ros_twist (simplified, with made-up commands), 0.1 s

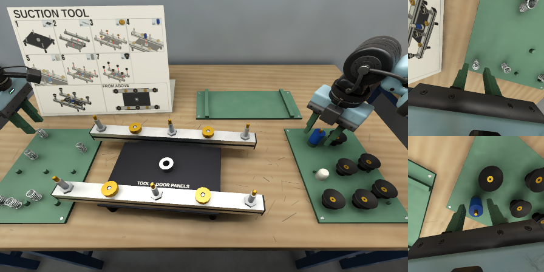R 529 -305 898, 0 0 -100, -74 -67 -1, 47. L 558 464 910, 0 0 -100, -100 -7 0, 33. Base. Head 0 50. Camera 199 0 1283, 65 0 -76, 0 -100 0

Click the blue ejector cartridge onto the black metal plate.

right_twist: {linear: {x: 0.000, y: 0.000, z: 0.000}, angular: {x: 0.00, y: 0.00, z: 0.00}}
right_gripper: {position: 0.007}
left_twist: {linear: {x: 0.000, y: 0.000, z: 0.000}, angular: {x: 0.00, y: 0.00, z: 0.00}}
left_gripper: {position: 0.033}
cmd_vel: {linear: {x: 0.000, y: 0.000}, angular: {z: 0.00}}
head: {pan: 0.00, tilt: 0.00}
